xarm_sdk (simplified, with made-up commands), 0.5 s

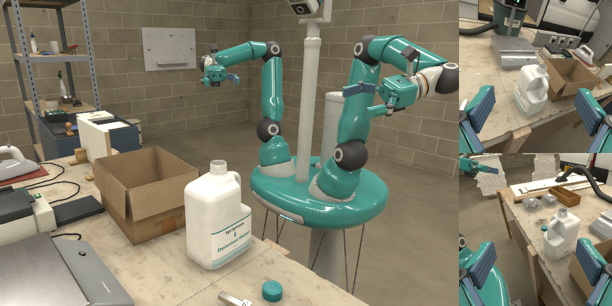R 326 -162 424, 33 92 -20, 94 -34 -2, 96. L 313 339 424, 85 -48 -22, -41 -87 29, 96. Camera 986 749 559, -57 -75 -33, -80 60 0
right.set_servo_cartesian([326.4, -162.0, 424.3, -173.0, -78.2, 63.1])
right.set_gripper_position(850)
left.set_servo_cartesian([312.9, 339.3, 424.5, 126.7, -68.9, 26.1])
left.set_gripper_position(850)

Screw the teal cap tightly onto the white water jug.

left.set_servo_cartesian([331.2, 339.4, 399.9, 132.5, -59.6, 16.1])
